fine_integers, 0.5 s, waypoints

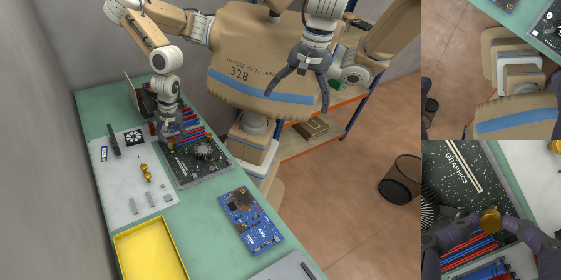R 348 -207 89, 1 -1 -100, 39 -92 1, 19, tips 0 -18 146, 0 17 146. L 279 153 352, 0 0 -100, 0 -100 0, 126, tips 0 75 146, 0 -74 147. Base. Camera 846 180 719, -64 -30 -71, -45 89 3
34777,-20700,8913,30707,6167,125,1871,0,-1801,14553,0,1730,14584,27857,15315,35239,-31394,12,24,12610,0,7456,14602,0,-7403,14656,0,0,0

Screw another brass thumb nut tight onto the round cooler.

30961,-16908,8062,25986,17586,118,377,0,-664,14107,0,-32,13848,27853,15389,35224,-31406,13,32,12610,0,7456,14602,0,-7403,14656,0,2,2
